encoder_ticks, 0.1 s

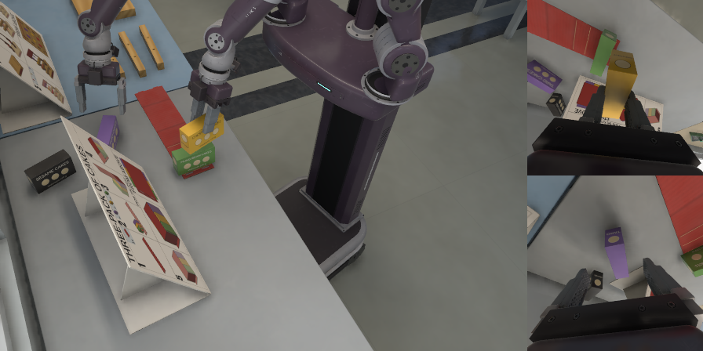R joints 24 57 10 74 35 38 -99, 571 -326 961, 25 27 -93, -75 67 -1, 94. L joints -38 18 39 84 -27 29 64, 441 -52 1044, 30 4 -95, -6 100 2, 36. Torso joints 812. Base. Camera 917 642 1888, -45 -44 -78, -75 66 6
2316,2692,2158,2886,2446,2477,917,94,1610,2247,2490,3008,1745,2379,2774,36,812,0,0,2048

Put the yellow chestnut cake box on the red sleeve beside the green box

2316,2692,2158,2885,2446,2477,917,94,1557,2302,2454,2955,1780,2400,2724,34,812,0,0,2048
